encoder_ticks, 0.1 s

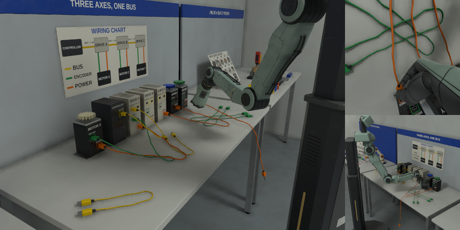R joints 6 22 84 11 -73 -155, 768 -57 59, 88 -23 -41, -25 51 -82, 3, tips 20 41 148, 21 71 150, 8 54 76, -13 52 67. Torso joints 674. Base. Camera -560 838 521, 83 -45 -32, -48 -88 0
2111,2298,3001,2169,1223,288,3,20,41,148,21,71,150,8,54,76,-13,52,67,674,0,0,2048

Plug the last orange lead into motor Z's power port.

2114,2327,2934,2184,1247,249,0,21,57,143,24,53,144,8,54,76,-13,52,67,674,0,0,2048
